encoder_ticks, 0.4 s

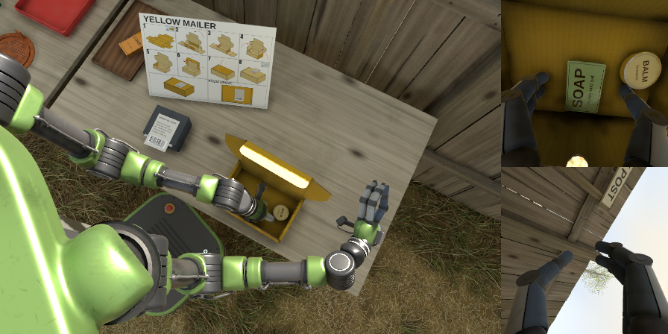R joints 40 6 95 58 -53 -98, 624 -419 1154, 85 46 27, -47 42 78, 32, tips 0 -25 145, 12 24 147, -12 23 146. L joints -57 10 80 2 -49 161, 382 -210 870, 16 6 -98, 31 -95 -1, 108, tips 0 61 146, 12 -60 147, -12 -67 145. Torso joints 749. Base. Camera 221 -359 2179, 18 20 -96, 75 -66 0
2506,2114,3132,2712,1444,936,32,0,-25,145,12,24,147,-12,23,146,1397,2165,2955,2076,1487,3877,108,0,61,146,12,-60,147,-12,-67,145,749,0,0,2048

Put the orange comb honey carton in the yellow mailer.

2506,2114,3132,2713,1445,936,31,0,-25,145,12,24,147,-12,24,146,1396,2162,3005,2074,1441,3880,105,0,62,146,12,-61,147,-12,-60,147,749,0,0,2048
